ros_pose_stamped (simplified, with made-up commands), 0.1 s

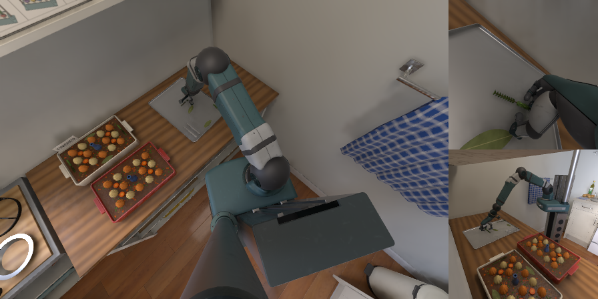R 679 215 0, 0 0 -100, 95 31 0, 19, tips 17 23 107, 17 71 107, 6 44 75. Base. Camera -6 159 790, 35 -9 -93, -25 -97 0
pose: {position: {x: 0.6791, y: 0.2147, z: -0.0004}, orientation: {x: -0.589, y: -0.808, z: 0.001, w: 0.001}}
gripper: {position: 0.0191}
thumb: {thumb_x: 0.0171, thumb_y: 0.0230, thumb_z: 0.1065}
index: {index_x: 0.0170, index_y: 0.0707, index_z: 0.1070}
middle: {middle_x: 0.0061, middle_y: 0.0436, middle_z: 0.0747}
base: {forward: 0.0000, left: 0.0000, turn_left: 0.000}

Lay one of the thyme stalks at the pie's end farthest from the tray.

pose: {position: {x: 0.6792, y: 0.2148, z: -0.0016}, orientation: {x: -0.589, y: -0.808, z: 0.001, w: 0.002}}
gripper: {position: 0.0145}
thumb: {thumb_x: 0.0171, thumb_y: 0.0280, thumb_z: 0.1065}
index: {index_x: 0.0170, index_y: 0.0667, index_z: 0.1080}
middle: {middle_x: 0.0060, middle_y: 0.0436, middle_z: 0.0741}
base: {forward: 0.0000, left: 0.0000, turn_left: 0.001}
